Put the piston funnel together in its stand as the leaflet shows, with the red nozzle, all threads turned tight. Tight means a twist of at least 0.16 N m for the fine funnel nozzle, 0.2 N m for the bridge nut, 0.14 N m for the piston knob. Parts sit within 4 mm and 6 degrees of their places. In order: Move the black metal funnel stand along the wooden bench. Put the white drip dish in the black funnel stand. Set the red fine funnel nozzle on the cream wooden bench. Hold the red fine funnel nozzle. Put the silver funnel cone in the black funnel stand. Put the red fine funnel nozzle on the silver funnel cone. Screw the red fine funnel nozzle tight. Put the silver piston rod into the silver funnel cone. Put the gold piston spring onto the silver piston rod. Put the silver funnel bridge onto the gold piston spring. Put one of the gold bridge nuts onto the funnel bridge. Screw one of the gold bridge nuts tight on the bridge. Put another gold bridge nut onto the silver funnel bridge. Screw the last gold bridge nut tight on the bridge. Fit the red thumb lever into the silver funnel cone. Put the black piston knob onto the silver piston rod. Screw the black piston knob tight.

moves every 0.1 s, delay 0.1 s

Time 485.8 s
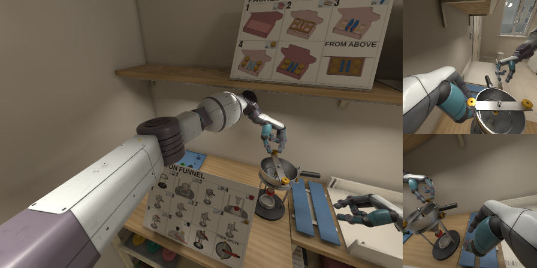C532 R622633331432565535545500589010t521537653i523580654m508554593e669541192 L582608390505586449401500490012t521464653i523419655m509444580e473564340

L499500500500490500500t500501500m500502505
L498500499500478501500t500501500m500500504
L495500498500471500500m500500503
L495498497500469499500m500500503e438487507
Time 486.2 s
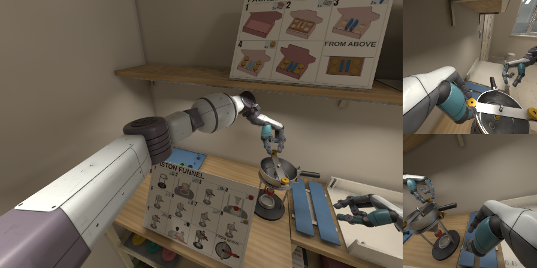C532 R622633331432565535545500589010t521537653i523580654m508554593e668541192 L582608390513586451404498471014t521466653i523418655m509446584e463564342

L495499497500469499500m500500503e446472505
L497499497500469499500m500499504e457461502
L498500497500472499500m500500503
L498499497500476499500m500500503
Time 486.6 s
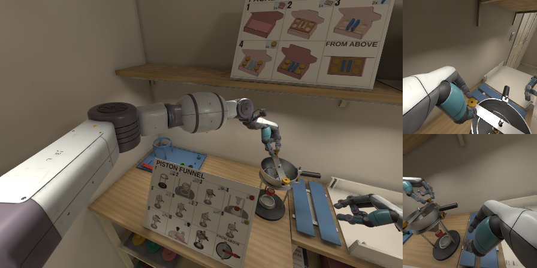C532 R622632331432565535545500589010t521537653i523580654m508554593e669541192 L581608390533586461425499434014t521466653i523418655m509445588e442555344

L498501497500479500500m500500503
L498501497500480500500
L499500497500480500500m500500502e503463497
L499500496500479501500e500484498
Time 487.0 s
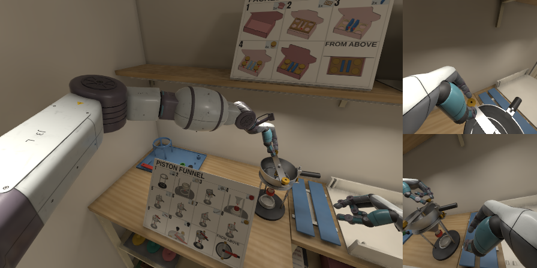C532 R622632331432565535545500589010t521537653i523580654m508554593e669541192 L581608389544586473448500414014t521466653i523418655m509445592e438538343

L499501496500476501500e497511501
L499500497500472501500e498526503
L499500498500470501500
L500500497500467501500
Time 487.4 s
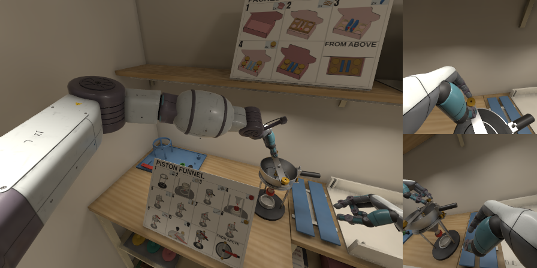C532 R622632331432565534545500589010t521537653i523580654m508554593e669541192 L581608388550586489481499402013t521466653i523418655m509446592e437538343

L502499494501458501500e537502501
L502501493501452501500e554501500
L504500493501453502500e562501497
L503501495500462503500e556503496
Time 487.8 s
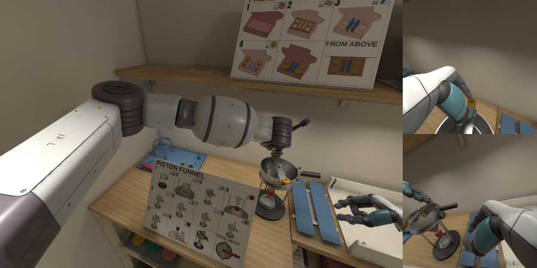C532 R622632331432565535545500589010t521537653i523580654m508554593e669541192 L580608388549585519538499407014t521466653i523418655m509446592e449541344

L502501497500478502500e536502496
L499502499500491502500
hold
L499500499
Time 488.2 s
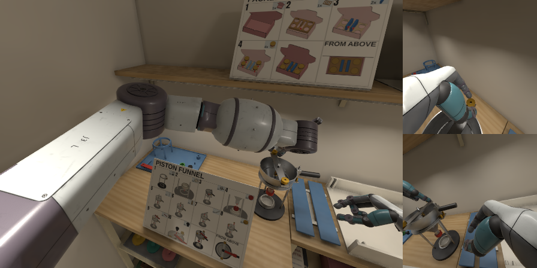C532 R622632331432565535545500589010t521537653i523580654m508554593e669541192 L581608388541585532561500421014t521466653i523418655m509446592e463542343

hold
hold
L502501500
hold
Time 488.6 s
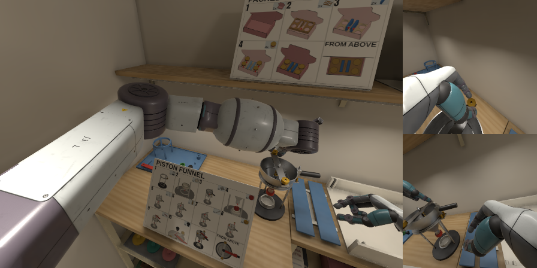C532 R622633331432565535545500589010t521537653i523580654m508554593e669541192 L581608387540586532561500421014t522466653i523418655m509446592e464542343

hold
hold
L500500500
Li500501500
Lt500496500i500504500
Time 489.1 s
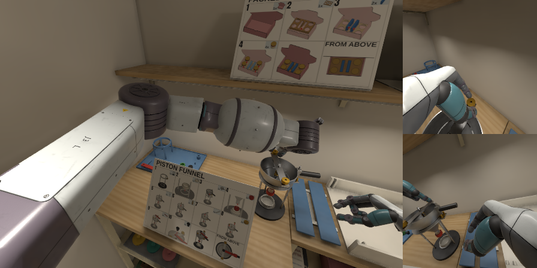C532 R622632331432565535545500589010t521537653i523580654m508554593e669541192 L581608387540586532561500421014t522466653i523418655m509446592e464542343

L499500501t500495500i500505500
Lt500495500i501505500
Lt500499499i500502499
Lt500495498i500504498m500500499
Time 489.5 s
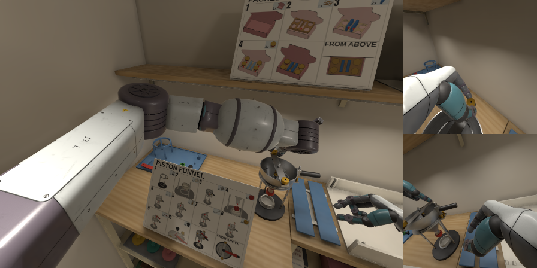C532 R622633331432565535545500589010t521537653i523580654m508554593e669541192 L581608388540586532561500421010t522464654i523422655m509446592e464542343

Lt501491498i501508498m500501496
L500500501500506500500t500490498i501508498
L499500501500515500500m500500496
L498500503500524499500i501509498m500500496e465497504
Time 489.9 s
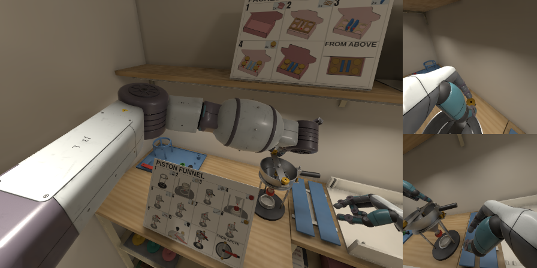C532 R622633331432565535545500589010t521537653i523580654m508554593e669541192 L581608388541586531559500420008t522463653i523423655m509446589e463542343

L497500504499529499500t501491498m500500496
L497500504499532499500m500500496e457499502
L498499505500533499500e460500500
L499499505500533499500m500500496e464499499
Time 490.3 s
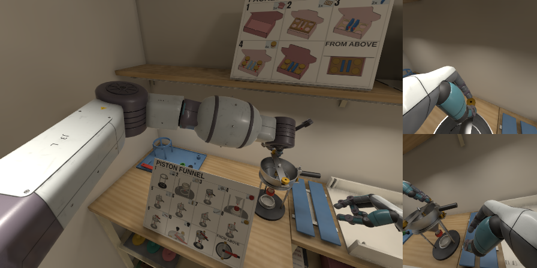C532 R622632331432565535545500589010t521537653i523580654m508554593e669541192 L581608388549586513526500403008t522463653i523423655m509446585e449541344

L499500505500533499500e471499499
L500500504499532498500e478498499
L500500504499531498500m500499498e487493499
L501500504500529498500e495490499
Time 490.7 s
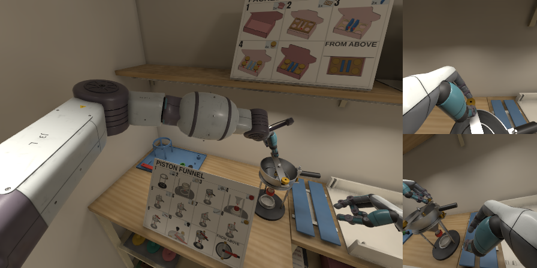C532 R622632331432565535545500589010t521537653i523580654m508554593e669541192 L581608389549587490481500402008t522463653i523423655m509446581e438540344

L501499504500525499500
L501499504500522499500
L502499504500522499500e502525502
L502499504500522499500e505532502
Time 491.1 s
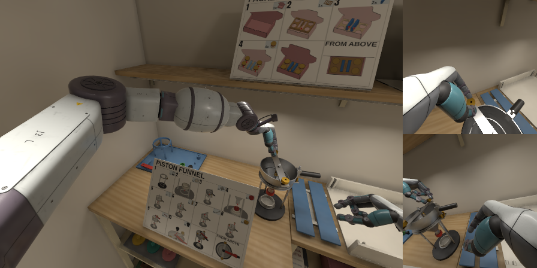C532 R622632331432565535545500589010t521537653i523580654m508554593e669541192 L581608389543586473447500415009t522463653i523423655m509445579e437540344

L502499503499522499500e510537501
L503500503499525499500
L503499503500529499500
L504500502500532499500
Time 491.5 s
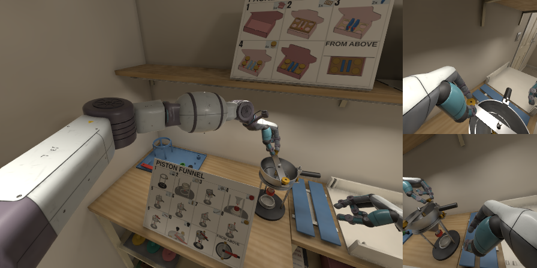C532 R622632331432565535545500589010t521537653i523580654m508554593e669541192 L582608389532586461423499436009t522463653i523423655m509445579e441554344

L504499502499532499500e556518496
L504500502499530500500e561507494
L504499501500526500500e562500492
L503500500500518500500e546499492
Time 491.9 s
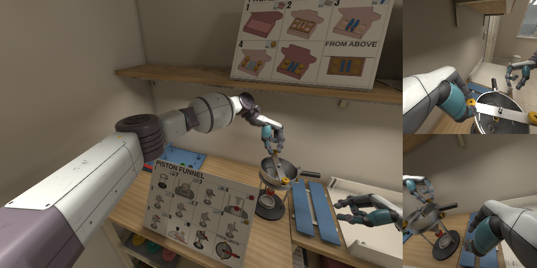C532 R622632331432565535545500589010t521537653i523580654m508554593e669541192 L582608390513586451403500474009t522463653i523423655m509445579e461563342

hold
hold
hold
hold
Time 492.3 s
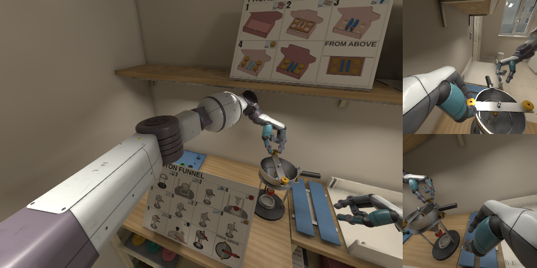C532 R622632331432565535545500589010t521537653i523580654m508554593e669541192 L583608390506586449401500490009t522463653i523423655m509445579e472563340

hold
Lt500494498i501506498
Lt500499500i500501500
Lt500501500i500499500
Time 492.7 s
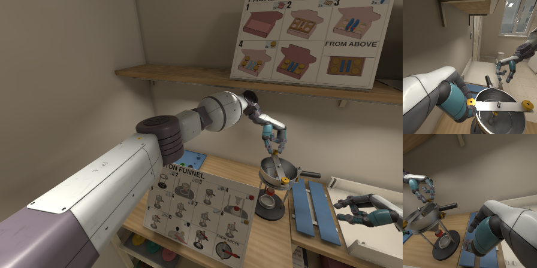C532 R622632331432565535545500589010t521537653i523580654m508554593e669541192 L583608390505586449401500489009t522463653i523423655m509445579e472563340

hold
Lt500501500i500499500
Lt500501500
Lt500503500i499497500
hold
Lt500501500m500500502
Lm500501506
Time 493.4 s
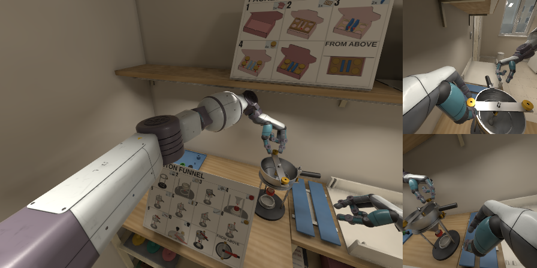C532 R622632331432565535545500589010t521537653i523580654m508554593e669541192 L583608390505586449401500490015t521467653i523418655m509445579e473563340

Lt500499500m500499506
Lm500500504
L500500500500496500500m500500503
L499500501500485500500m500500503
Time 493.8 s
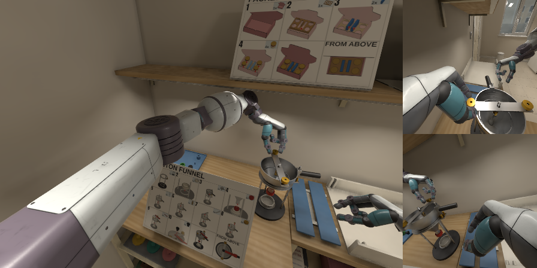C532 R622632331432565535545500589010t521537653i523580654m508554593e669541192 L583608390505586449401500489015t521466653i523418655m509445585e472563340

L497500501500474500500
L495499499500469500500m499500503e436491508
L495498497500469499500m499500503e443476505
L497498497500469499500e453463503
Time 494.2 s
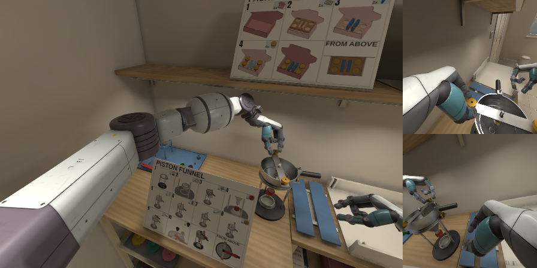C532 R622632330432565535545500589010t521537653i523580654m508554593e669541192 L583608390521586454410499456015t521466654i523418655m509445589e455562343

L498499497500470499500m500500503
L499501496500475499500
L499500497501479499500
L499499498501482500500m500500501e501450495
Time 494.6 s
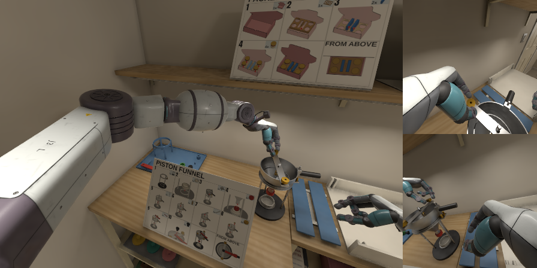C532 R622632331432565535545500589010t521537653i523580654m508554593e669541192 L582608389538586465433500426015t521467654i523418655m508446592e440546344

L498499498500482500500
L498499498500482501500e509458494
L498502497499482501500e505479497
L499502497499479501500e498502501
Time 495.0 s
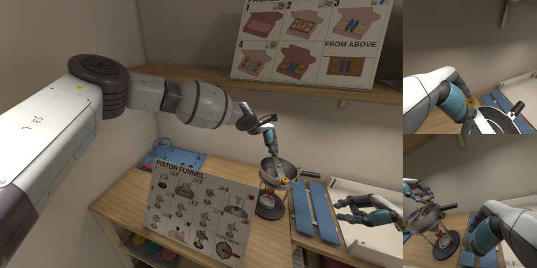C532 R622633331432565535545500589010t521537653i523580654m508554593e669541193 L582608389545586476454500411014t521466654i523418655m508446593e441527342

L499499498500476501500e495519503
L499500497501474501500
L500499497501472500500
L502499495500465500500
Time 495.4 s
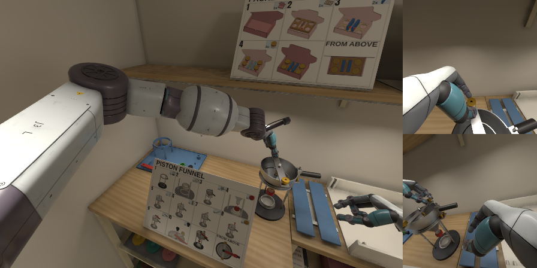C532 R622632331432565535545500589010t521537653i523580654m508554593e669541192 L581608389551586492486500401014t521466654i523418655m508446593e441532342

L502501493500456501500e544503500
L503501493500452502500e558499498
L504500494501455502500e562504496
L503502495500468502500e546513497
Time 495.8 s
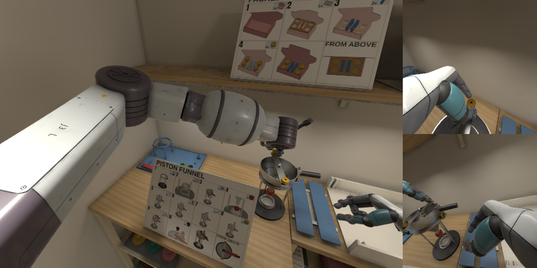C532 R622632331432565535545500589010t521537653i523580654m508554593e669541192 L581608388548585522544499410014t521466654i523418655m508446593e454533343

L502501497500484502500e525510498
hold
L498501500
hold
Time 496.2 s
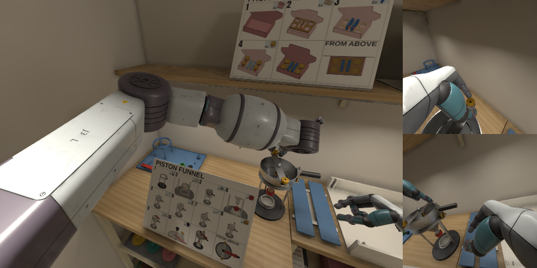C532 R622632330432565535545500589010t521537653i523580654m508554593e669541192 L582608387541586532562500421014t521466654i523418655m508446593e466536341

hold
Lt500497500i501505500
Lt500494500i501508500
hold
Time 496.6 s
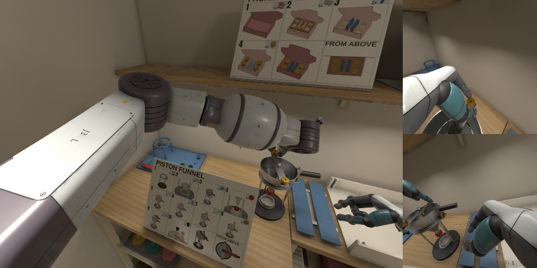C532 R622632331432565535545500589010t521537653i523580654m508554593e669541192 L581608387541586532562500421012t521465654i523420656m508446593e466536342

L499500500t500498499i500504499
Lt500495498i501507497m500500499
Lt501491497i502510497m500501496
L500500500t501489497i502511497
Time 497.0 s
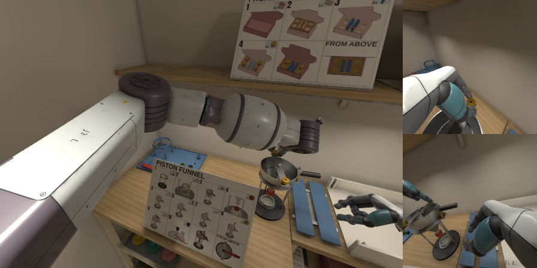C532 R622632330432565535545500589010t521537653i523580654m508554593e669541192 L581608387541586532562500421010t521464653i523422655m508445592e466536342

Lm500500496
Lm500500496
Lm500500496
L500500500500502500500
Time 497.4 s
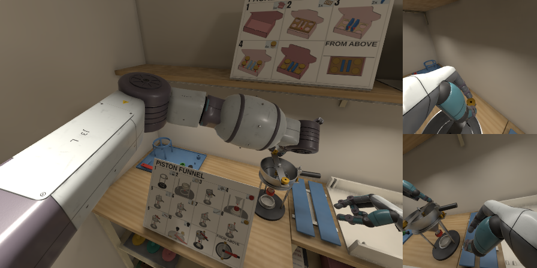C532 R622632330432565535545500589010t521537653i523580654m508554593e669541192 L581608387541586532562500421009t522464653i524422655m509446587e466536342

L499500501500509500500m500500496
L498499502500518500500
L498499503500525499500m500500496e464496503
L497500504500529499500
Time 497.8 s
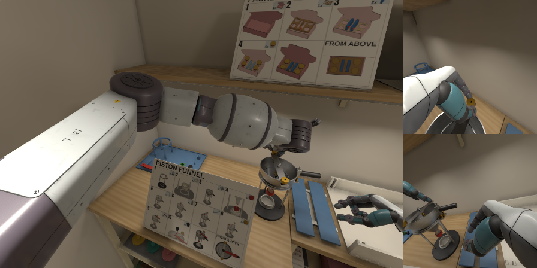C532 R622632331432565535545500589010t521537653i523580654m508554593e668541192 L581608388545586525548500412009t522464653i524423655m509446583e461536342

L498499504500531499500m500499497
L498500504499532499500e462501501
L499499504499532499500e467498500
L500499504500531499500e474498499
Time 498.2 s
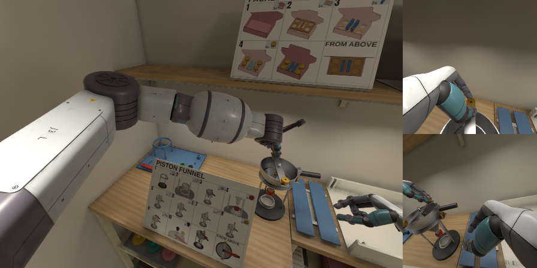C532 R622632331432565535545500589010t521537653i523580654m508554593e669541192 L581608388550586503507500400010t522464653i524423655m509445579e446536343

L500500504500530498500e481498499
L500499504500530498500e488496499
L501499504500527499500
L501498504500523499500
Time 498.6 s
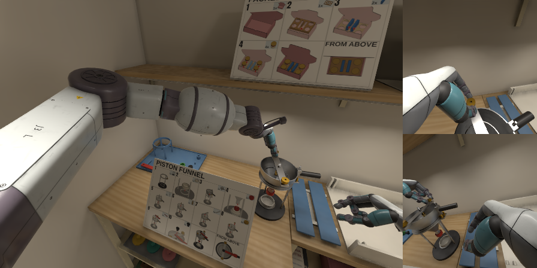C532 R622632331432565535545500589010t521537653i523580654m508554593e669541192 L582609389547586483466500406010t522464653i524423655m509445579e439534343

L501498503500521499500
L502499503499520499500
L502499503499521499500e499551503
L502499503500522499500e504564501
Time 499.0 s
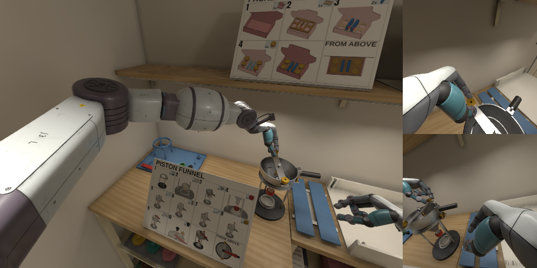C532 R622632331432565535545500589010t521537653i523580654m508554593e669541192 L582608389540586469440499420010t522464653i524423655m509445579e438540343

L501500503500526498500
L503499503499529499500
L504499502499531499500
L505499502500530499500
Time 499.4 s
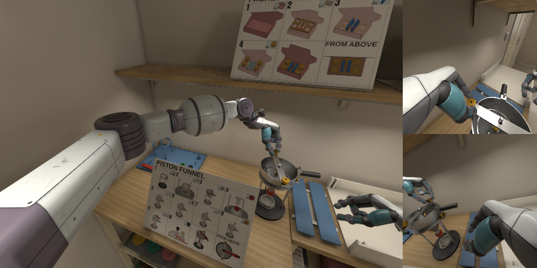C532 R622632331432565535545500589010t521537653i523580654m508554593e669541192 L582609390526586457415499447010t522464653i524423655m509445579e445562343

L505499501500527499500
L504499501499522500500
L502499500499513500500
L501499500
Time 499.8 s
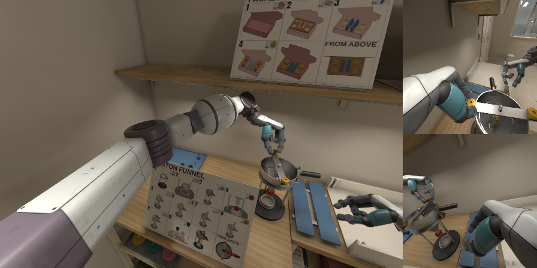C532 R622632331432565535545500589010t521537653i523580654m508554593e669541192 L583609390511586450402500479010t522464653i524423655m509445579e463567342

hold
hold
hold
hold
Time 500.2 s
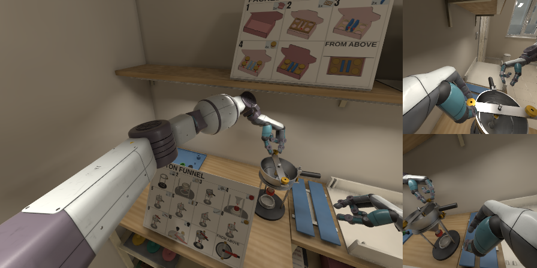C532 R622632331432565535545500589010t521537653i523580654m508554593e669541192 L583609390510586449402500481010t522464653i524423655m509445579e467567341

L499498501
hold
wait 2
Lt500492498i501507498
Lt500498500i500502500
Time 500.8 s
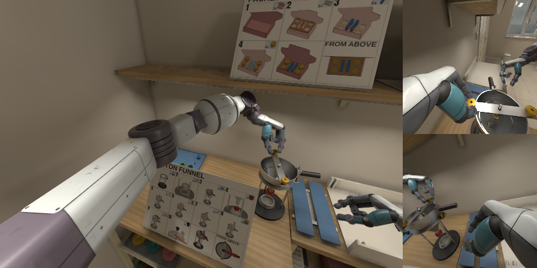C532 R622632331432565535545500589010t521537653i523580654m508554593e669541192 L583608390510586449402500481010t522464653i524423655m509445579e467566341

Lt500501500i500499500
hold
Lt500501500
Lt500501500i500499500
Lt501503500i500498500
hold
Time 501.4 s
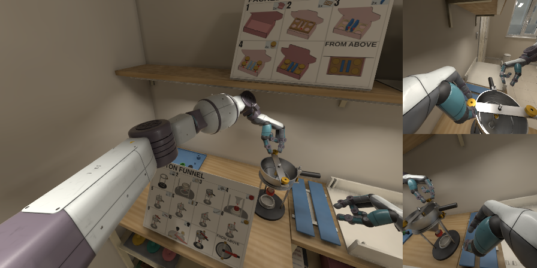C532 R622633331432565535545500589010t521537653i523580654m508554593e669541192 L583608390510586449402500481013t522466653i524420655m509445579e467566341

Lt500501500m500500501
Lt499499500i499498500m500501507
Lt499498500m500500507
Li499499499m500500504
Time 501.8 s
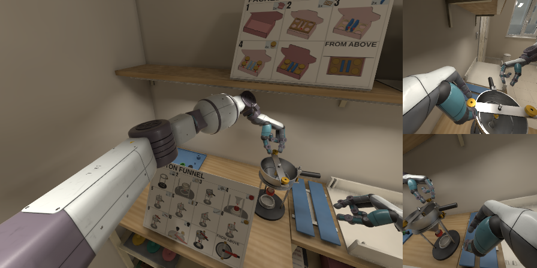C532 R622633331432565535545500589010t521537653i523580654m508554593e669541192 L583608390510586449402500481015t522467653i523418655m509446583e467566341

L500499500500497501500m500500507
L498499500500485501500
L496499499501473501500m500500506e442493507
L494500498501469500500e438482507
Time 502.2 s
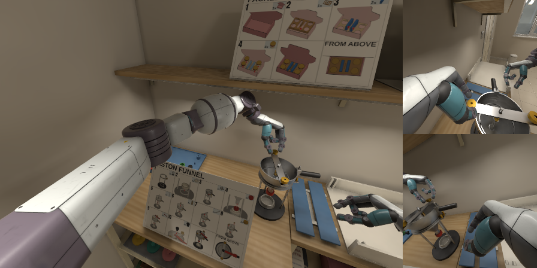C532 R621633331432565535545500589010t521537653i523580654m508554593e668541192 L582608390515586451405499468015t521467653i523418655m509446591e462566342

L495498497500470499500e450474504
L497500497500471499500t500499500e461470502
L498500497500473499500
L499500497500475499500
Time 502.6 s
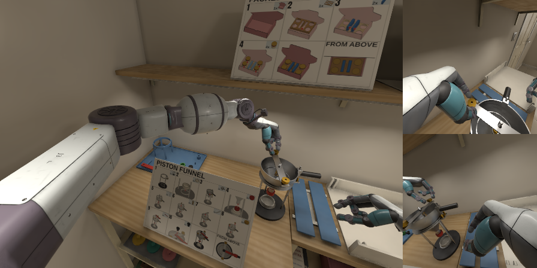C532 R622632331432565535545500589010t521537653i523580654m508554593e669541192 L582608390534586462427499432014t521466653i523417655m509446592e442557344

L498500497500477500500
L497499497501478500500e494474498
L498500497500478500500e494496499
L499502496500476501500e495518500
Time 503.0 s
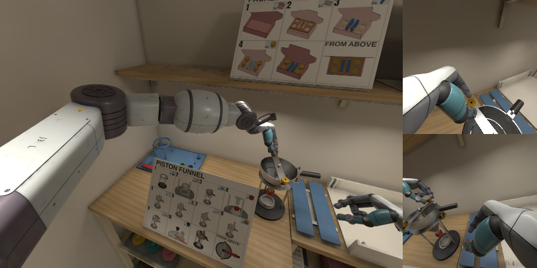C532 R622632331432565535545500589010t521537653i523580654m508554593e669541193 L581608390545586475452500412014t521466653i523417655m509446592e436543344

L499503496500470501500e501535501
L500500497500465501500e510532501
L500499496500460501500
L501500494501453501500e544506502
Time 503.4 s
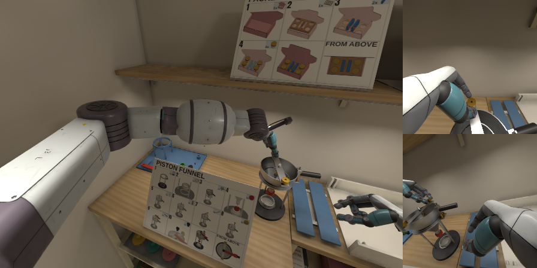C532 R622632331432565534545500589010t521537653i523580654m508554593e669541192 L581608389552586495493499400014t521466653i523417655m509446592e436553343

L503500493501451502500e558502500
L504500494501455502500e563502497
L503500496500466502500e552502496
L501502498500481502500
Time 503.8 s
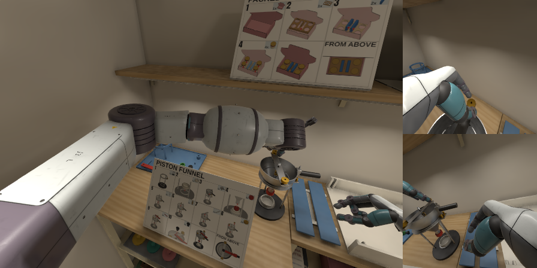C532 R622633331432565535545500589010t521537653i523580654m508554593e669541193 L581607388545585527553499415014t521466653i523417655m509446592e454556344

hold
L498501500500499502500
hold
Lt500499500i500502500
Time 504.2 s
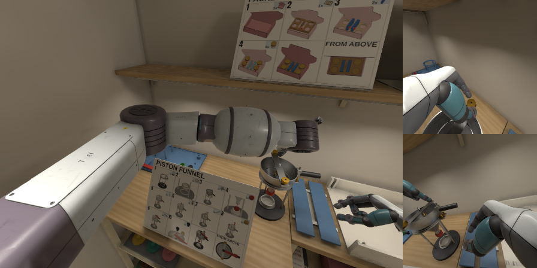C532 R622632331432565535545500589010t521537653i523580654m508554593e669541192 L581608388541585532561500421014t521466653i523417655m509446592e462556343

Li500504500
hold
L499500501i500504500
Li500504500
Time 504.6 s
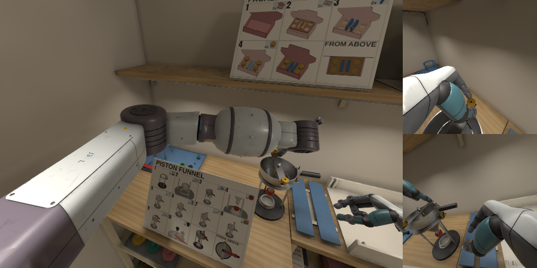C532 R622633331432565535545500589010t521537653i523580654m508554593e669541192 L581608388541586532561500421012t521465653i523421655m509446592e462556343

Li500504500
Li500504500
Lt500496499i500501499
Lt501492498i501504498m500500499
Lt501489498i501507498m500501496
Lt501489498i501509498
